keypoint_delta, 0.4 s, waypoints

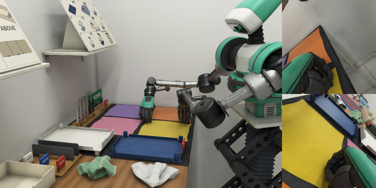R 48 543 1514, 0 100 0, -21 0 -98, 0, tips 17 49 116, 20 58 122, 4 64 123, -12 66 122, -28 68 109. L 252 544 1465, 1 100 0, -21 0 -98, 0, tips 17 -49 116, 20 -58 122, 4 -64 123, -12 -66 122, -27 -67 109. Base. Camera 556, 0 25 97, 100 0 0

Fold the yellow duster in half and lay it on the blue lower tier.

R500501500508500531493500471t498477508i501513504m499507503r500503500l500503500 L499501499494501469507501530t498524508i501486505m500493504r500497500l500497500 B501500500
